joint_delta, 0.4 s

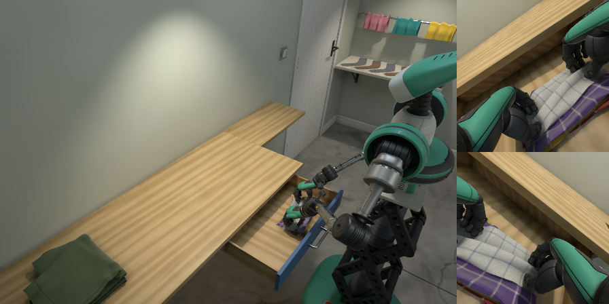R joints 21 23 -70 92 -2 -55 69, 364 26 766, -5 13 -99, 98 17 -3, 20, tips 15 29 124, 21 64 125, 4 64 125, -13 66 122, -27 68 109. L joints 3 53 -55 109 -2 -43 75, 325 178 765, -4 -13 -99, -100 1 4, 21, tips 15 -29 124, 21 -65 125, 4 -65 125, -12 -65 122, -28 -67 109. Torso joints 386. Base. Camera -80 1282 1924, 49 -67 -56, -80 -60 1

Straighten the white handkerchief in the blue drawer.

R500497500496498502501494t500505500i500496500m500495500r500494500l500495500 L500497500497498501500494t500495500i500504500m500505500r500505500l500505500 B500500500
